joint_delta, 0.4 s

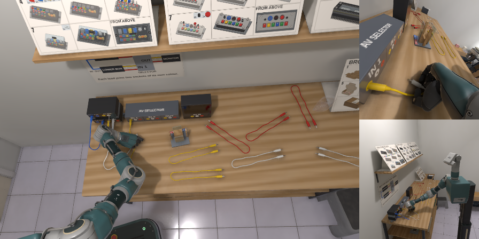R joints 36 24 -47 63 10 -104 149, 549 -300 -4, 21 -14 -97, -51 -86 1, 11, tips 17 28 106, 18 65 108, 7 44 74, -10 40 66, -21 39 59. Torso joints 854. Base. Camera -11 -530 1276, 42 -3 -91, -27 -96 -10

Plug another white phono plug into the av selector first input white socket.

R501498499494499502500493t500505500i500495500m500500500r500500499l500500499 B500500500
